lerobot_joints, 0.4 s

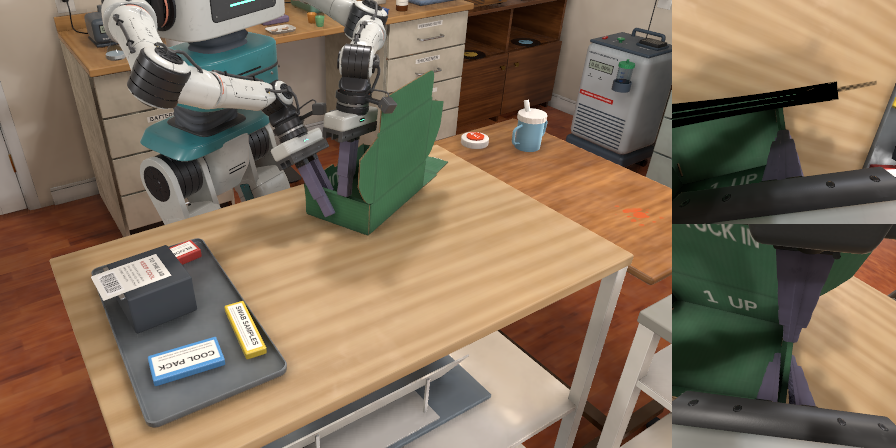R joints 82 32 -116 119 31 -76 99, 470 -124 35, 58 -4 -81, 8 -99 11, 13. L joints 75 -7 -79 57 75 -83 65, 502 -118 89, 1 -17 -99, 5 -98 17, 0. Torso joints 369. Base. Camera 1142 -990 695, -51 67 -54, 80 60 -1
{"right_j1.pos": 81.6, "right_j2.pos": 31.7, "right_j3.pos": -116.1, "right_j4.pos": 119.2, "right_j5.pos": 30.9, "right_j6.pos": -76.5, "right_j7.pos": 98.9, "right_grip.pos": 10, "left_j1.pos": 75.0, "left_j2.pos": -7.1, "left_j3.pos": -79.3, "left_j4.pos": 57.1, "left_j5.pos": 74.9, "left_j6.pos": -83.2, "left_j7.pos": 64.9, "left_grip.pos": 0, "t1.pos": 369.3, "forward.pos": 0.0, "left.pos": 0.0, "turn_left.pos": 0.0}

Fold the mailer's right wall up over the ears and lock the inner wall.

{"right_j1.pos": 81.5, "right_j2.pos": 30.9, "right_j3.pos": -116.1, "right_j4.pos": 118.4, "right_j5.pos": 31.7, "right_j6.pos": -77.0, "right_j7.pos": 98.2, "right_grip.pos": 21, "left_j1.pos": 74.6, "left_j2.pos": -7.1, "left_j3.pos": -79.4, "left_j4.pos": 57.0, "left_j5.pos": 74.6, "left_j6.pos": -82.6, "left_j7.pos": 64.9, "left_grip.pos": 0, "t1.pos": 369.3, "forward.pos": 0.0, "left.pos": 0.1, "turn_left.pos": 0.0}
